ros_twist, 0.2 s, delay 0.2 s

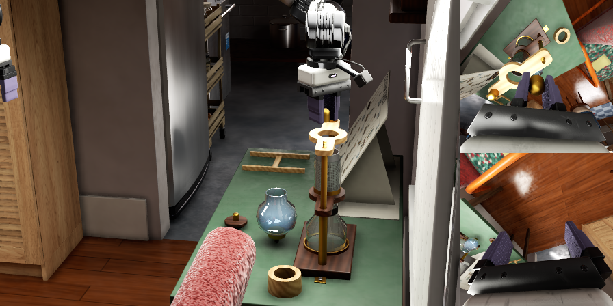R 538 13 379, 0 0 -100, 0 -100 0, 94. L 334 701 351, 0 0 -100, 83 -55 0, 25. Base. Camera 1733 1199 845, -83 -42 -36, -44 90 -3

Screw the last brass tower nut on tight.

right_twist: {linear: {x: 0.000, y: 0.000, z: 0.000}, angular: {x: 0.00, y: 0.00, z: 0.00}}
right_gripper: {position: 0.094}
left_twist: {linear: {x: 0.012, y: 0.007, z: -0.029}, angular: {x: 0.00, y: 0.00, z: 0.00}}
left_gripper: {position: 0.013}
cmd_vel: {linear: {x: 0.000, y: 0.000}, angular: {z: 0.00}}
